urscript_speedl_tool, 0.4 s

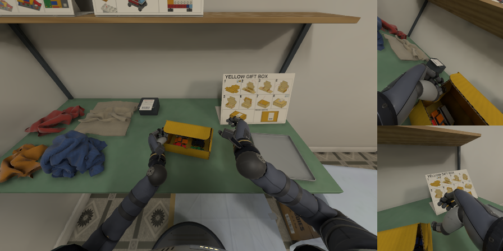R 156 388 371, -36 61 71, 66 -37 65, 45, tips 15 17 124, 21 76 125, 4 77 125, -13 77 121, -27 79 109. L -109 460 409, 46 21 86, 85 15 -50, 0, tips 20 -41 124, 23 -54 126, 3 -51 125, -11 -44 119, -27 -48 109. Base. Head 0 46. Camera 575, 0 72 70, 100 0 0

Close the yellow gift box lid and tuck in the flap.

speedl(in_tool([0.100, 0.028, -0.008, 0.44, -0.82, -0.78]), a=5) # right
rq_move(134) # right
set_thumb([0.000, 0.000, 0.000]) # right
set_index([0.000, 0.000, 0.000]) # right
set_middle([0.000, 0.000, 0.000]) # right
set_ring([0.000, 0.000, 0.000]) # right
set_little([0.000, 0.000, 0.000]) # right
speedl(in_tool([0.000, 0.000, 0.000, 0.00, 0.00, 0.00]), a=5) # left
rq_move(255) # left
set_thumb([-0.003, -0.002, 0.000]) # left
set_index([0.001, -0.003, 0.000]) # left
set_middle([0.001, -0.004, 0.000]) # left
set_ring([0.000, 0.000, 0.000]) # left
set_little([0.000, 0.000, 0.000]) # left
set_base([0.000, 0.000, 0.000])
set_head([0.00, 0.00])
